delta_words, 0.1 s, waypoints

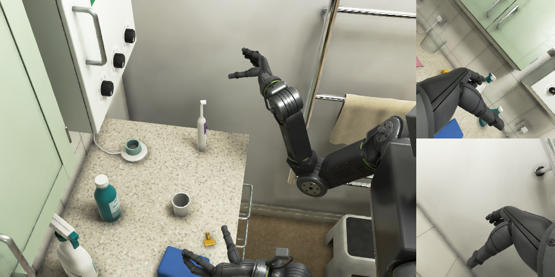R 89 853 1016, -87 20 45, 42 -17 89, 81, tips 13 -10 103, 18 89 104, 3 90 105, -11 90 102, -24 88 86. L -2 881 470, -57 -4 82, 82 -2 57, 81, tips 13 10 103, 18 -89 104, 3 -89 105, -11 -90 102, -24 -88 86. Camera 1155, 0 76 65, 100 0 0

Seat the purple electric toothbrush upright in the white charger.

R left 23 down 130 near 43 tipnear 9 ccw 15 tipright 12t500500500i500500500m500500500r500500500l500500500 L near 1 tipaway 0
